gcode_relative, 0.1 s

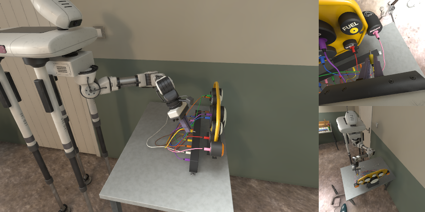R 802 -151 989, 48 -11 -87, -21 -98 1, 11. Base. Camera 843 -855 1517, -20 84 -50, 98 22 -3

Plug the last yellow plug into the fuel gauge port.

G91 G1 X12.1 Y4.7 Z5.4 A0.1 B-0.1 C3.3 S0.0
